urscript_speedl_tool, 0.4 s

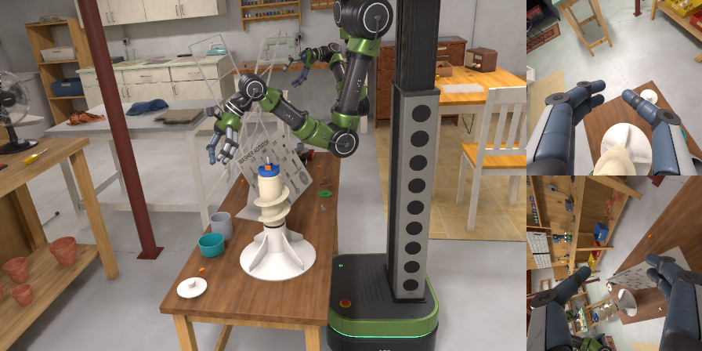R 89 355 1909, -80 56 -21, 46 80 39, 78, tips 0 -42 145, 12 51 147, -12 54 147. L -172 414 1079, -28 67 -69, -75 30 59, 23, tips 0 19 145, 12 -20 146, -12 -21 147. Base. Camera 852, -4 41 91, 100 10 0

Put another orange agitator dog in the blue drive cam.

speedl(in_tool([-0.001, -0.001, 0.000, 0.00, 0.00, 0.00]), a=5) # right
rq_move(96) # right
set_thumb([0.000, 0.000, 0.000]) # right
set_index([0.000, 0.000, 0.000]) # right
set_middle([0.000, 0.000, 0.000]) # right
speedl(in_tool([0.000, -0.001, 0.001, 0.00, 0.00, 0.00]), a=5) # left
rq_move(208) # left
set_thumb([0.000, 0.000, 0.000]) # left
set_index([0.000, 0.000, 0.000]) # left
set_middle([0.000, 0.000, 0.000]) # left
set_base([0.010, 0.293, -0.356])
